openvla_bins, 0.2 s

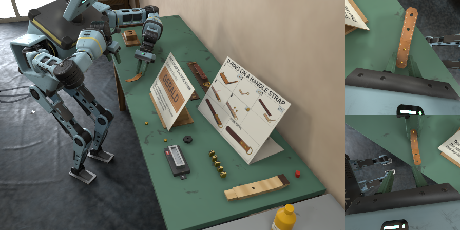R -304 -289 1627, 17 56 81, 88 28 -38, 49. L -183 -239 1771, -29 95 13, -86 -32 40, 29. Base. Camera 967, 0 -78 -63

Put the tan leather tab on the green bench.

127 130 127 121 125 127 114 128 133 132 129 128 128 0 128 128 128
